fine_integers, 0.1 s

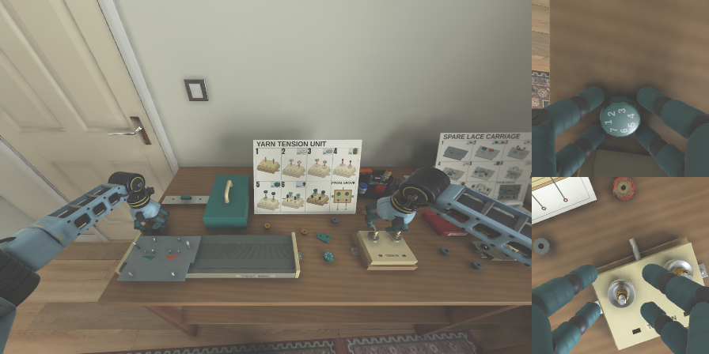R 480 -365 121, 28 -10 -96, -33 -94 1, 35, tips 19 -26 131, 19 25 131, -19 26 131, -19 -26 131. L 535 416 17, 0 0 -100, 17 -99 0, 25, tips 19 21 131, 19 -21 131, -19 -21 131, -19 22 131. Base. Head 0 40. Camera 139 0 596, 76 0 -65, 0 -100 0
48009,-36537,12076,30088,-5161,4516,3514,1856,-2588,13108,1857,2545,13140,-1857,2571,13107,-1857,-2570,13128,53465,41584,1722,31269,2707,18,2547,1857,2084,13123,1857,-2082,13091,-1857,-2098,13097,-1857,2152,13083,0,0,0,-1,6991

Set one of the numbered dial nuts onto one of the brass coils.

46779,-33020,16401,30465,-4092,3379,3588,1856,-2615,13105,1857,2596,13133,-1857,2622,13100,-1857,-2622,13122,53467,41595,1720,31265,2706,21,1615,1857,1574,13123,1857,-1575,13092,-1857,-1592,13098,-1857,1745,13083,-2,-3,0,-10,6987
